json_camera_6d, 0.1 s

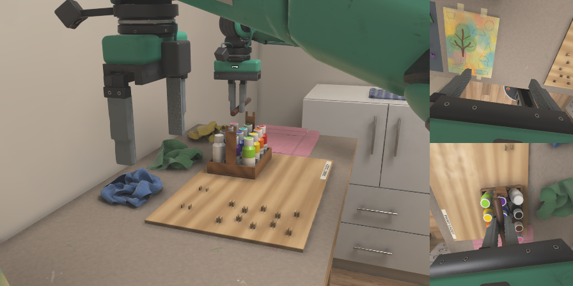R 58 -92 1085, 1 95 30, -96 -8 28, 13. L -72 -6 501, 1 95 30, 37 -28 89, 110. Base. Camera 1242, -1 -95 -30
{"right": {"position": [0.058, -0.092, 1.085], "rotation": [-0.292, 0.288, -0.912, -0.956, -0.077, 0.282], "gripper": 0.013}, "left": {"position": [-0.072, -0.006, 0.501], "rotation": [-0.930, -0.098, 0.355, 0.368, -0.283, 0.886], "gripper": 0.110}, "base": [0.000, 0.000, 0.000]}

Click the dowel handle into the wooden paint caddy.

{"right": {"position": [0.053, -0.078, 1.085], "rotation": [-0.360, 0.282, -0.889, -0.933, -0.095, 0.348], "gripper": 0.000}, "left": {"position": [-0.072, -0.006, 0.501], "rotation": [-0.930, -0.099, 0.354, 0.368, -0.282, 0.886], "gripper": 0.110}, "base": [0.000, 0.000, 0.000]}
